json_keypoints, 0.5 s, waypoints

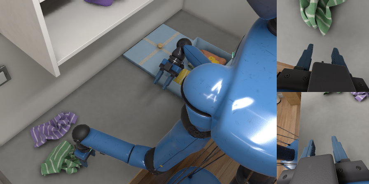R 451 -145 192, 1 79 -62, 100 -1 0, 45. L 477 335 88, 0 0 -100, 20 -98 0, 50. Base. Camera -56 647 1333, 39 -48 -79, -76 -64 1
{"right": {"points": [449.7, -239.4, 265.8, 418.0, -144.6, 191.7, 483.1, -145.1, 192.0]}, "left": {"points": [477.0, 334.6, 207.8, 484.4, 300.3, 87.8, 470.3, 368.7, 87.8]}, "base": [0.0, 0.0, 0.000]}

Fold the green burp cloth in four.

{"right": {"points": [454.1, -240.3, 261.4, 421.5, -142.4, 192.1, 486.6, -142.4, 192.1]}, "left": {"points": [480.2, 340.0, 199.6, 489.5, 305.8, 79.8, 471.7, 373.3, 79.5]}, "base": [0.0, 0.1, 0.000]}
